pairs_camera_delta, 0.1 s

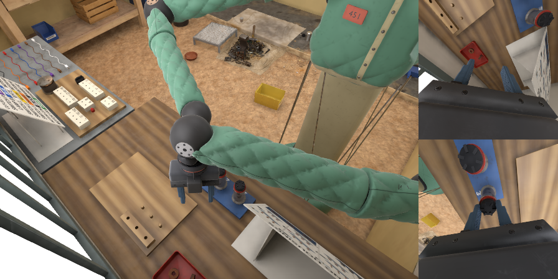R -26 59 900, 5 61 79, -72 57 -39, 33. L -32 149 655, 2 75 67, 100 -4 2, 60. Base. Camera 888, -5 -61 -79

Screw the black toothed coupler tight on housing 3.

R: position x=+1 y=-1 z=+0 rotation rx=+0.4 ry=+5.5 rz=+7.1 grip=+14 | L: position x=+0 y=+0 z=+0 | base forward=+0 left=+0 turn_left=+0.0
